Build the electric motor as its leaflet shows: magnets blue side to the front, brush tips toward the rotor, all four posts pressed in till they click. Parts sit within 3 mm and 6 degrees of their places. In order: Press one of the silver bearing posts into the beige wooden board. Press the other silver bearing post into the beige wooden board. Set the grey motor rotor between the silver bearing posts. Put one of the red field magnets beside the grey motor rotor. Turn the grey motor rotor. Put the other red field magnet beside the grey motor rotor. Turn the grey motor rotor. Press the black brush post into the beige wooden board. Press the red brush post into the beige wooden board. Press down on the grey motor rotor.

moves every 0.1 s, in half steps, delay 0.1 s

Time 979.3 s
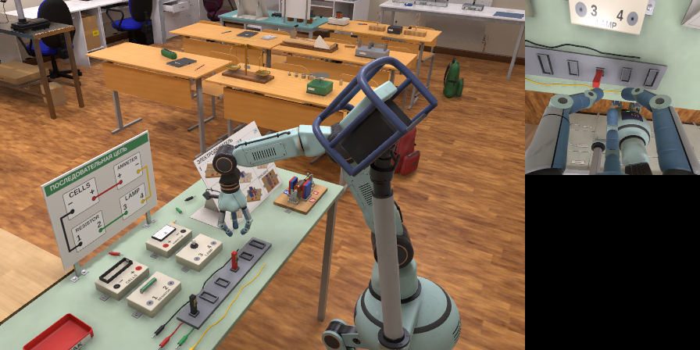C530 R478725546509599494576497565031t500476647i520512647m480512646e557645545

R451510404499470504500
R451512404499470504500
R451514402500470506500
R453516403500472506500
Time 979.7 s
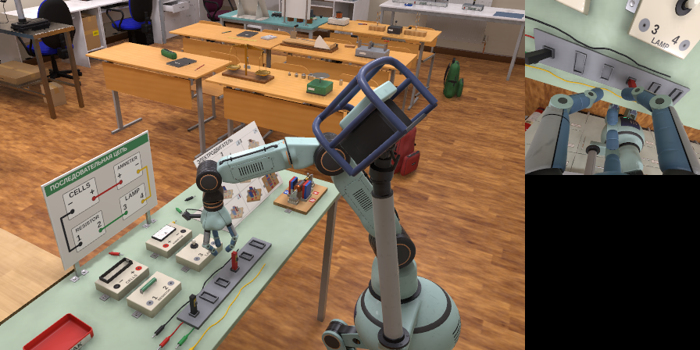C530 R467727526508600496559498580031t500476647i520512647m480512646e547651538

R455518404500472506500
R456522406500472506500
R460522412502474507500
R468522426500478506500
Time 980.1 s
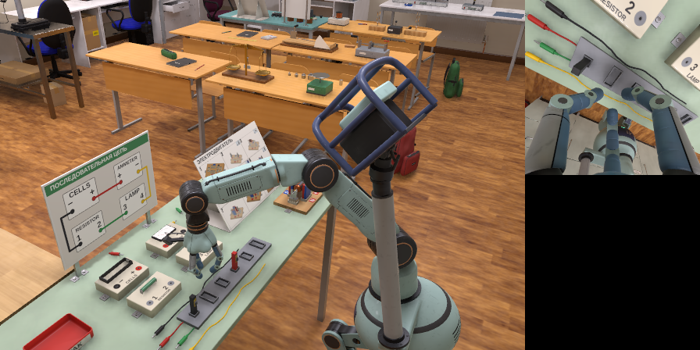C530 R457731505505600499541499591031t500476647i520512647m480512646e538659528

R477520442500484506500
R484514462500490504500
R491508479499494502500
R495504490
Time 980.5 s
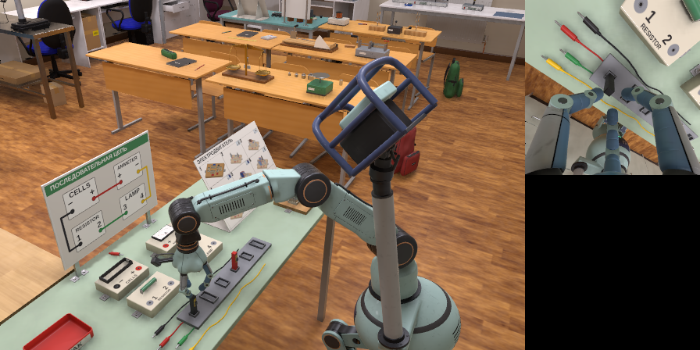C530 R452735492501600500529500596031t500476647i520512647m480512646e533666521

R499502497
hold
hold
hold
R502506501502498501500
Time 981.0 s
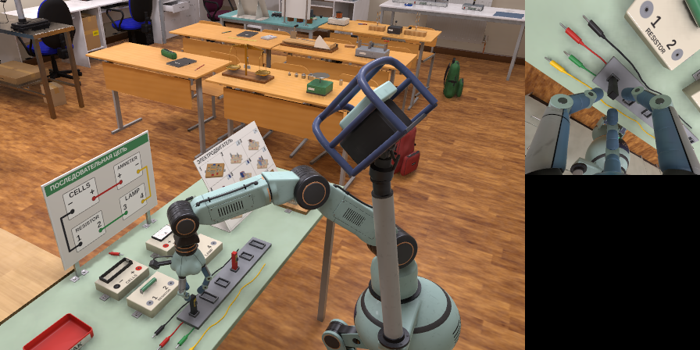C530 R451736490501600499528500596031t500476647i520512647m480512646e532666520

R504514501502496501500
R504524501
R501530503t500505500i495497500m504498500
R499526502
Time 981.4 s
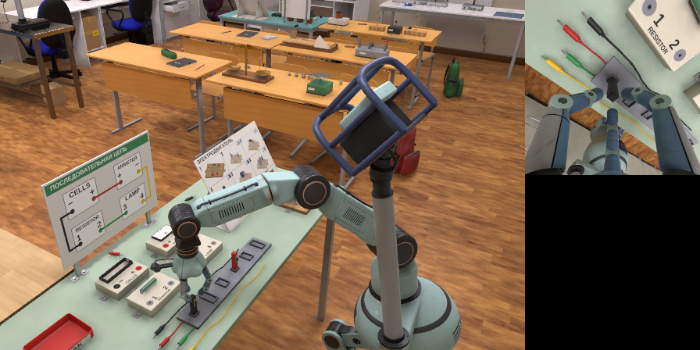C530 R451739491500600500526500597031t500476647i520512647m480512646e532666520

R500516500t500505500i495497500m504498500
Rt500504500i496498500m504498500
R500502500t500503499i496498498m503498499
Rt500509496i489494494m510494495
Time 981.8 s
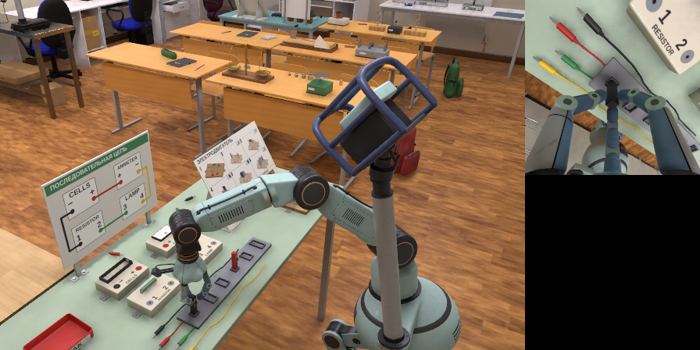C530 R451742491500600500526500597020t500482647i515509647m484509646e532667521

Rt500505500i496497500m504498500
Rt500501500i499499500m502499500
Rt500508495i489494493m512493493
Rt500516490i479488485m522487485
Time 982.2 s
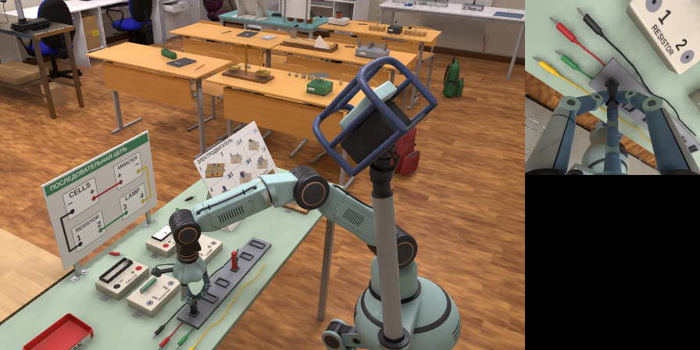C530 R451742491500600500526500597014t500485647i512507647m486508647e532667521

Rt500519489i477487483m524486482
Rt500518490i479488485
Rm523486484
hold
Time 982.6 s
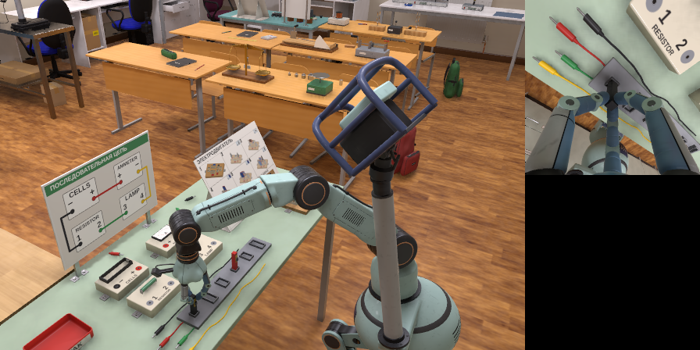C530 R451743491500600500526500597010t500486645i510506644m488507645e532667521

hold
R500492500
R500480500
R501460498
R501444503
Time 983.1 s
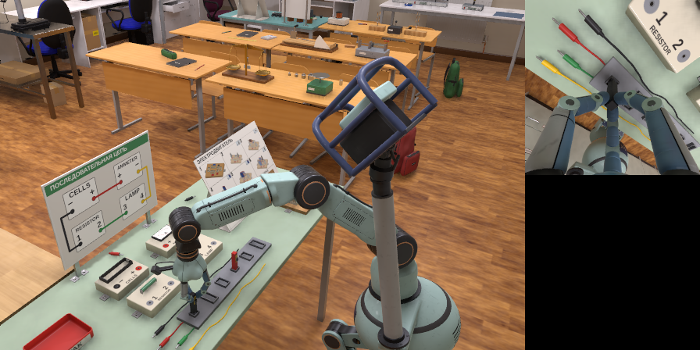C530 R451740491500600500526500597010t500486645i510506644m488507645e532666521

R506428524
R515420551501500498500
R524426578501500496500
R530438597500498494500
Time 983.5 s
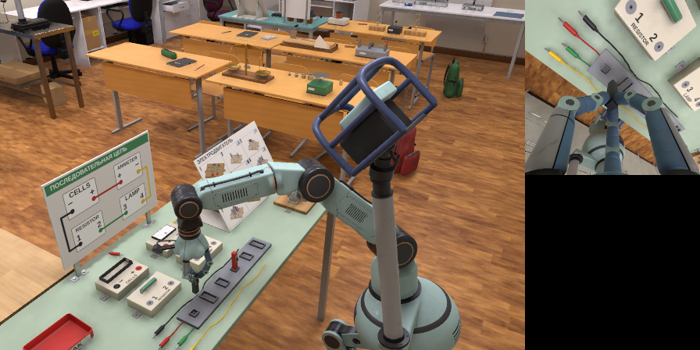C530 R454724498501600500526499597010t500486645i510506644m488507645e535662523

R536452610500498494500
R537462612502500494500
R540468616503500493500
R539474617503500493500
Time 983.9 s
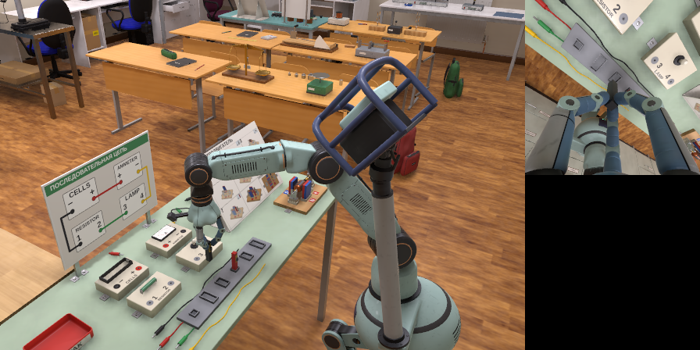C530 R461714522505600501525498597010t500486645i510506644m488507645e544654534

R539480617504500495500
R542484616504500495500i480489486m522485484
R544488615504500495500
R545490618504502495500
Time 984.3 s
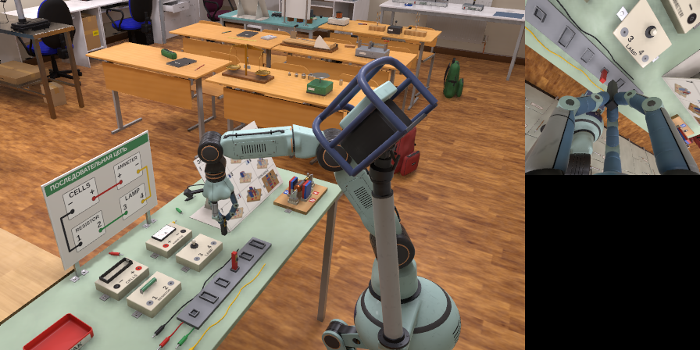C530 R471710547508600502525496597010t500486645i510506644m488507645e551649542

R545490618
R546492616505500498500
R549494615506500496500
R550494615505500498500
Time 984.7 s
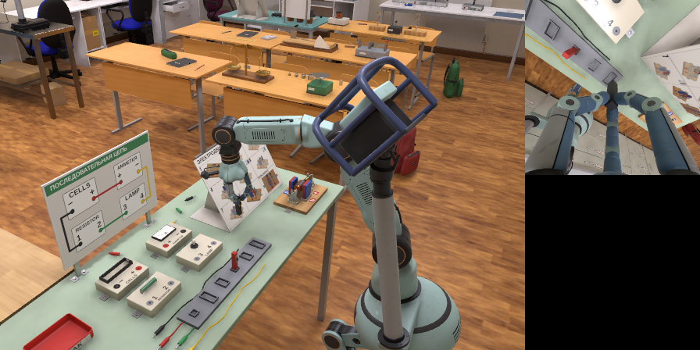C530 R481708573510599505525493596010t500486645i509506644m487507645e558645549

R551494613505500498500
R553496614505502498500
R554498612507502498500
R556498613
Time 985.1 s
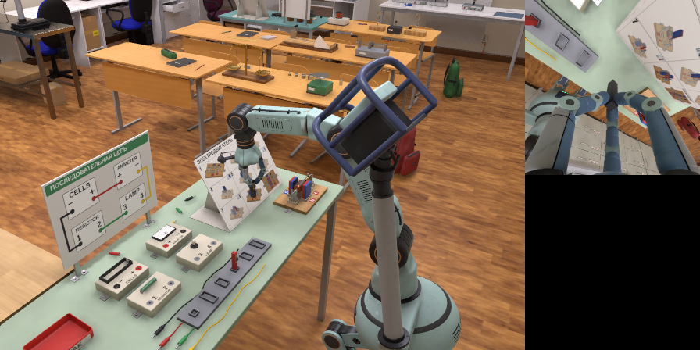C530 R492707598512599507526490596010t500486645i509506644m487507645e563644554

R556498611506500500500
R556500613506500500500
R557502609506500500500
R558504612506500500500
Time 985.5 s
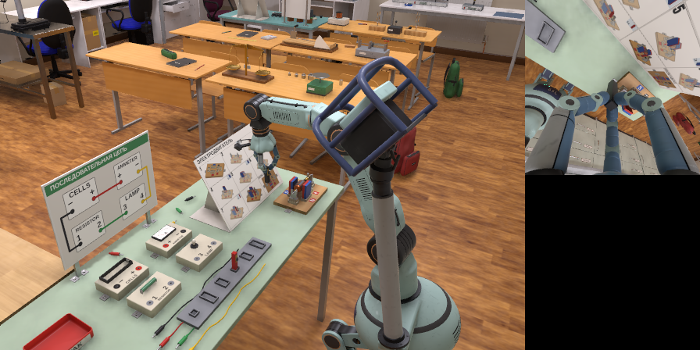C530 R505707622511599511526487596010t500486645i509506644m487507645e565645560

R558506612507500503500
R559508610507500503500
R561514609505500504500
R565522606503500503500
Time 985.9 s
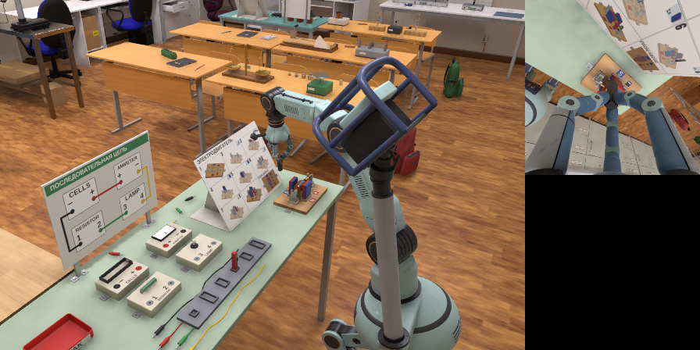C530 R518708646509599514527484595010t500486645i509506644m487507645e566647568

R566538596500500504500t499518490i482488487m523485483
R566554585495500507500
R556570562490500509500
R543576538486500508500
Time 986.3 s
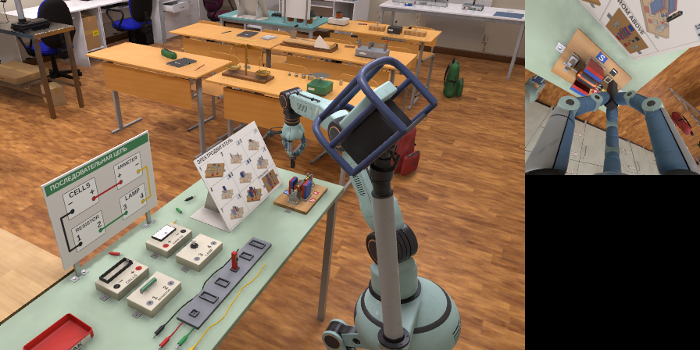C530 R532718666505599511527488595010t500486645i509506644m487507645e568652580

R532568518487500506500
R522556508490500505500
R515538501492500503500
R509524499495500502500
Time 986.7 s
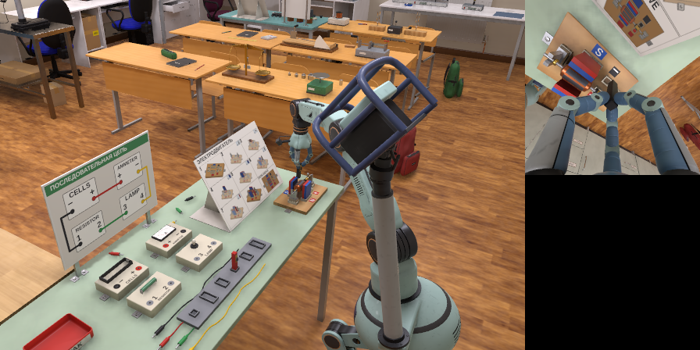C530 R538731670501600502528498596010t500486645i509506644m487507645e570657587

R504512500497500501500
hold
hold
hold
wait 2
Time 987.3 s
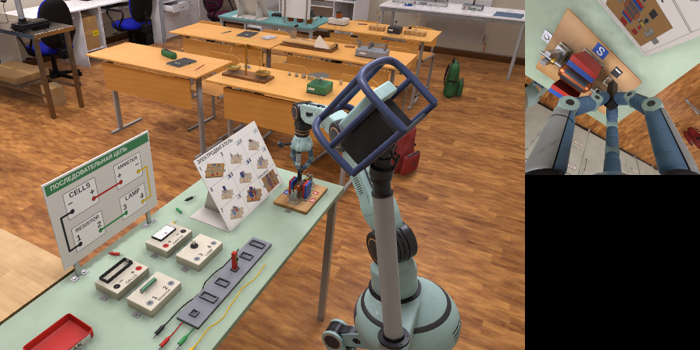C530 R539734669500600500528500596010t500486645i509506644m487507645e570658589

R503500499498496499500
R504500495496492499500
R506504496497490497500
R506506496497490497500
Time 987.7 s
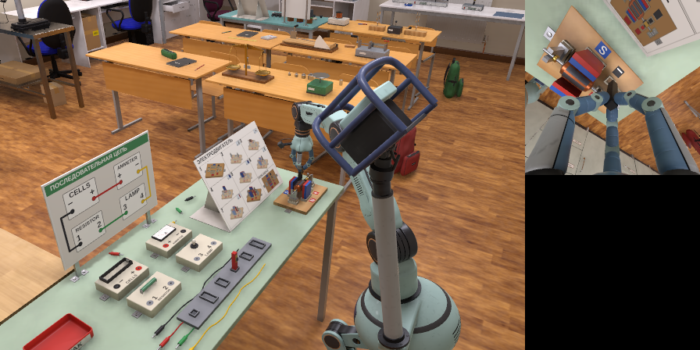C530 R540734669501600499524501597010t500486645i509506644m487507645e570658589

R504508495496492499500
R503510497498494499500
R503510499498496499500t499518490i482489488
R501510498498496499500t499518490
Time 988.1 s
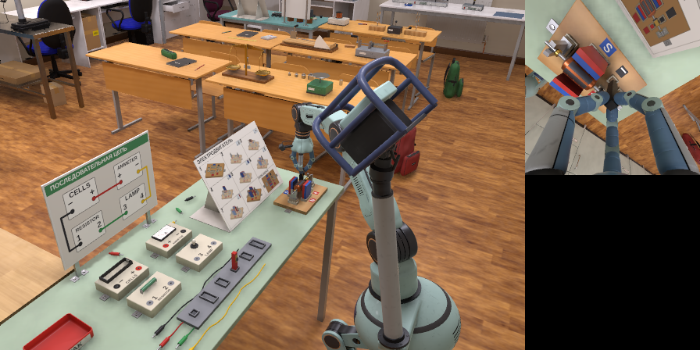C530 R541736668502600497518502598010t500486645i509506644m487507645e570658589

R500510500t499518490
R500512500t499518490
R500512500t499518489
R501510498
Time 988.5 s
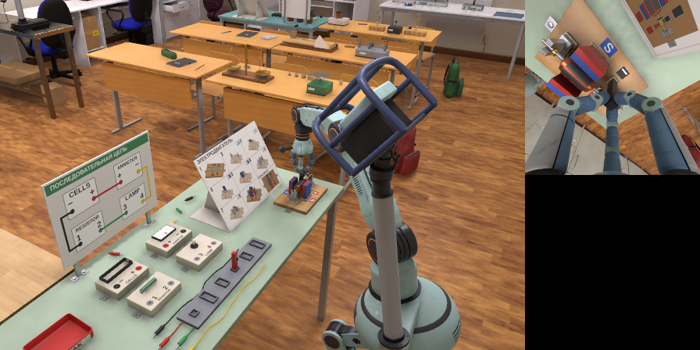C530 R541738668502600497517503598010t500486645i509506644m487507645e570659590

R501510498t499518489
R500510500t499518489i483488488m523485482
R499510502t499518489
R500512500t499518489
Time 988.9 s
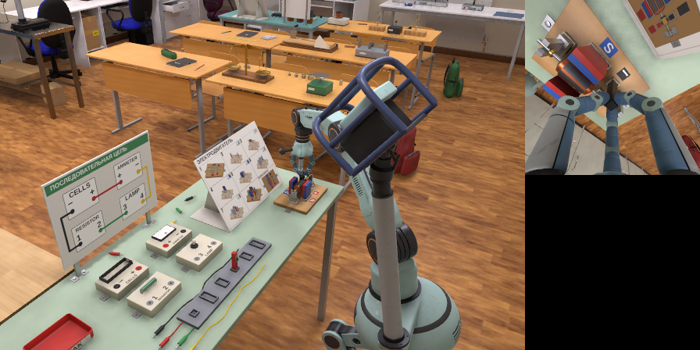C530 R541740668502600497517503598010t500486645i509506644m487507645e570659590

R500510500t499518489i483489488
R500510500t499518489
R500512500t499518489
R501514498t499518490
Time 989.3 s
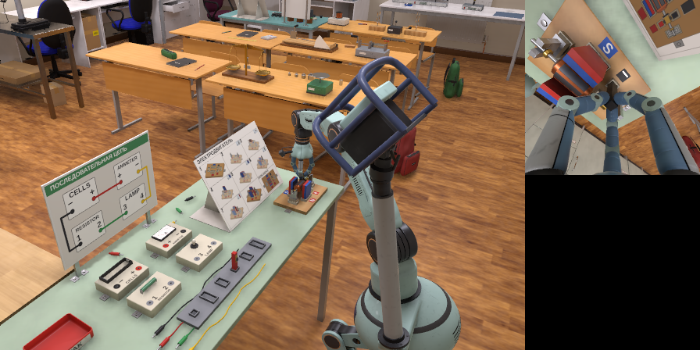C530 R541742668502600497517503598010t500486645i509505644m488507645e570659591

R500516500t499518490
R500520500t499518490i484489489
R500524500t499518490
R500526500i480488485m522488485
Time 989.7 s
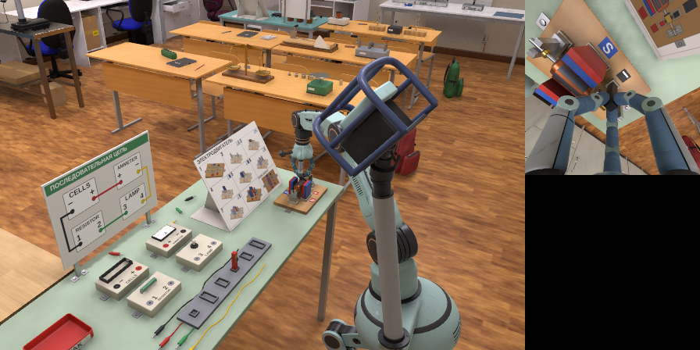C530 R541743668502600497517502599009t500486645i509505644m488507644e570659591

R499500502
R500500500
hold
hold
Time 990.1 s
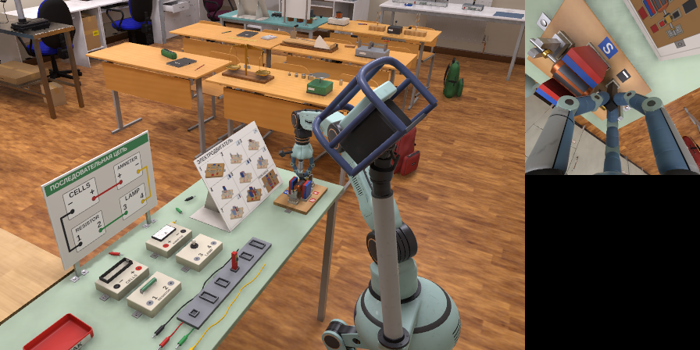C530 R541742668502600497517503598009t500486645i509505644m488507644e570660591

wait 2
R500498500
R500496500
R500496500t500515492i483490488m520488488
Rt500513494i486491491m517490490
Rt500515493i483490489m519488488
Rt500517491i481488486m522487485
Rt500518490i479488485m523487484
hold
Ri480488485
hold
Rt500514493i484490489m518489489
Rt500505498i494497497m506496497
Rt500499500i501501500m499501500
Rt500497500i503502500m498502500
Rt500496500i503502500m497502500
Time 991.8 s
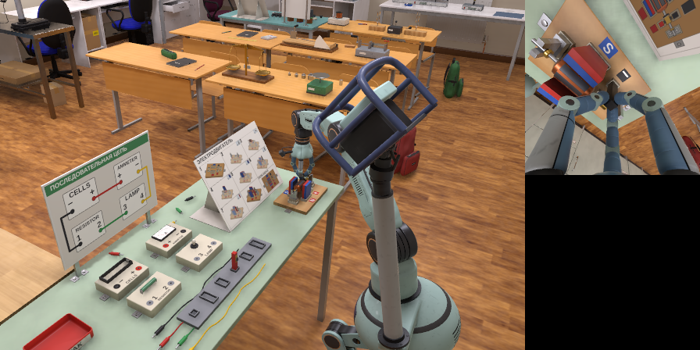C530 R541742668502600497517503598012t500485646i510506645m486508646e570659591

hold
Rt500498500i503502500
Rt500498500i505502501m498501500
Rt500497501m498501501
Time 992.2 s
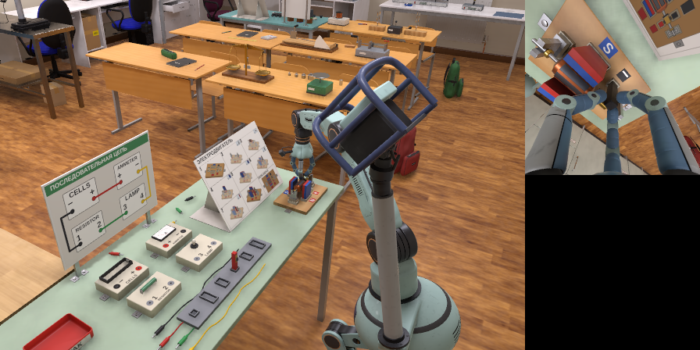C530 R541742668502600497517503598019t500481646i513508645m484510646e570659591

R500498500i504502502
R500496500
R500494500i502501501m499500500
R500494500
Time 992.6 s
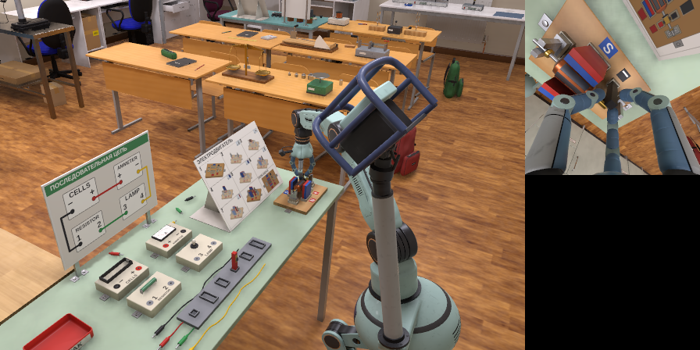C530 R541741668502600497517503598026t500479647i518511647m482511646e570659590

R500496500
hold
hold
R500494500
R500484500t500498500i502501500m498501500
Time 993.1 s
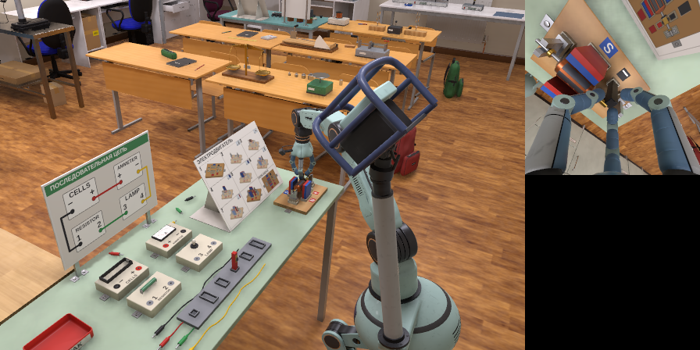C530 R541741668502600497517503598027t500479647i519511647m481511646e570659590

R498468499
R495456496
R482446474499500497500
R466442449500502496500
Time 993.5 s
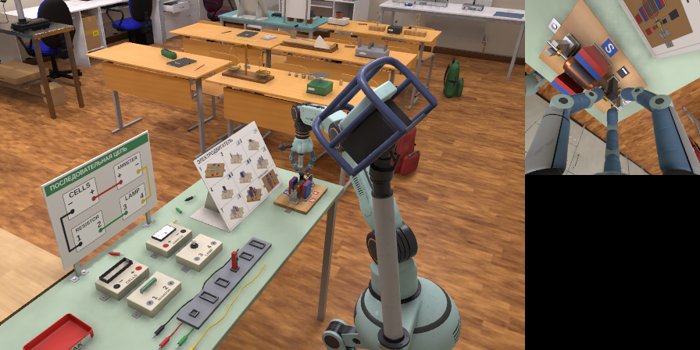C530 R540734667502600497517503598031t500477647i520512647m480512646e570658589

R453456427500502496500
R447474414498504495500
R445486409
R445490409497502497500
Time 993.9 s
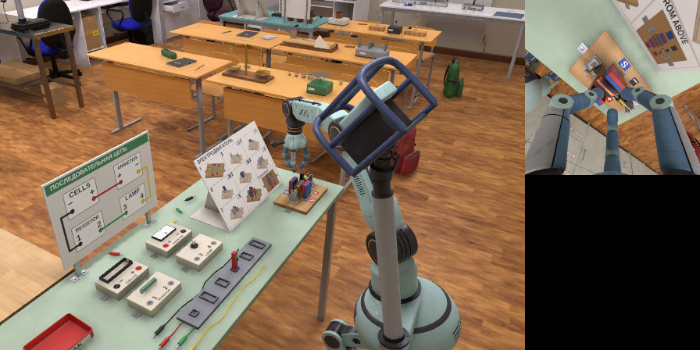C530 R531725653505600496519503598031t500477647i521512647m479512646e568652579

R445494407499502497500
R448498406499504497500
R449500404
R451502404498502499500
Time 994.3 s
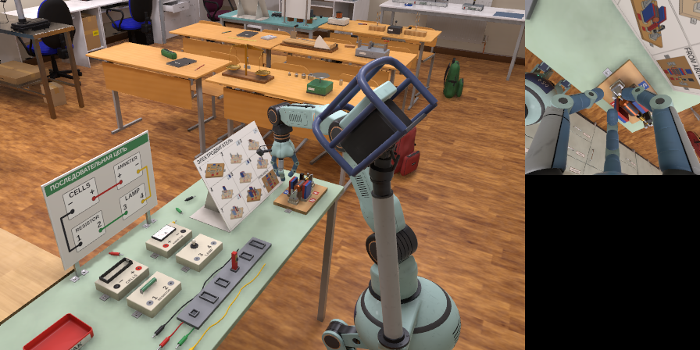C530 R519724633508600496521503598031t500477647i521512647m479512646e567646568

R453504405500502500500
R451504404
R453504403500502500500
R453506403499502502500
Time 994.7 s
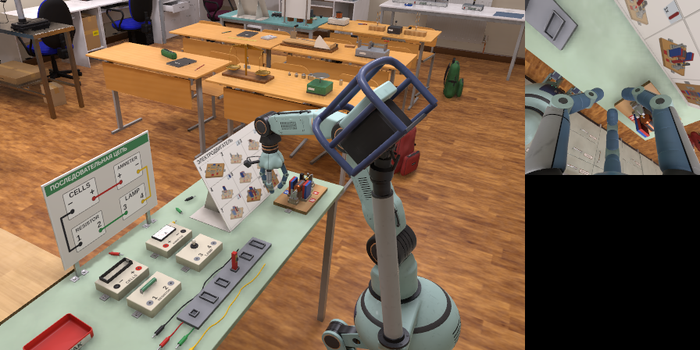C530 R509724612508600496523502597031t500477647i521512647m479512646e568643559

R455506404499502502500
R458506403501502503500
R457508400500502504500
R458510401500502504500
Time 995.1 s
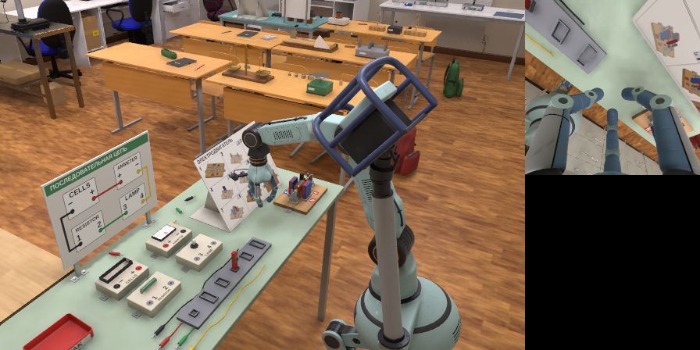C530 R499725590507600497524501597031t500477647i521512647m479512646e569641552

R458512403
R460512402500502504500
R460514402500502504500
R462518402500502504500
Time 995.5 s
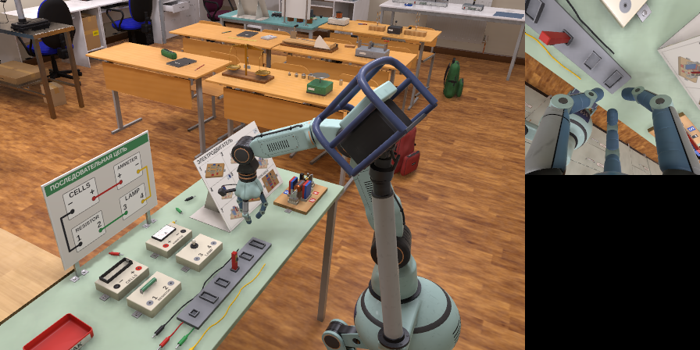C530 R489728569505600498525500597031t500477647i521512647m479512646e567641548

R463522407500502504500
R467524413502502507500
R474524428
R480524445
